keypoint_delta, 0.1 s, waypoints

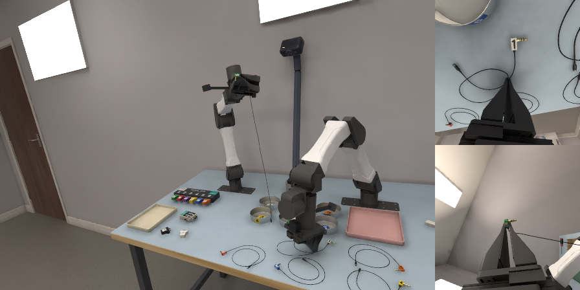R 68 -6 844, 22 -25 -94, -18 94 -29, 7. L 234 549 699, -10 99 -5, 42 0 -91, 2. Camera 1361, -3 24 97, 99 14 0

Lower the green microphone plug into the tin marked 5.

R500499501499506499501498502 L500499500498501505502501496
